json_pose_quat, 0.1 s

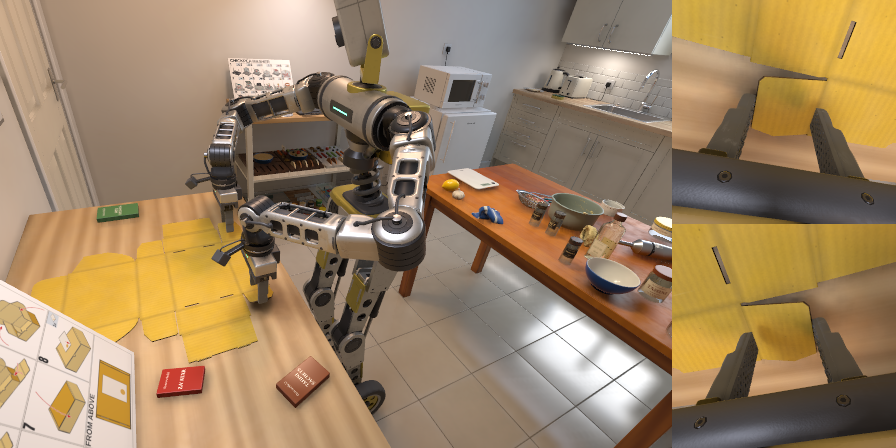R 399 -99 891, 0 4 -100, -1 -100 -4, 51. L 401 204 891, 0 -5 -100, 0 -100 5, 51. Base. Camera 578 805 1466, -44 -73 -53, -88 47 10
{"right": {"position": [0.399, -0.099, 0.891], "rotation": [0.022, -1.000, 0.006, 0.001], "gripper": 0.051}, "left": {"position": [0.401, 0.204, 0.891], "rotation": [0.024, 1.000, -0.002, -0.001], "gripper": 0.051}, "base": [0.000, 0.000, 0.000]}

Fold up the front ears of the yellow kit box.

{"right": {"position": [0.399, -0.087, 0.905], "rotation": [0.031, -1.000, 0.004, 0.001], "gripper": 0.050}, "left": {"position": [0.401, 0.192, 0.905], "rotation": [0.032, 0.999, -0.004, -0.001], "gripper": 0.050}}
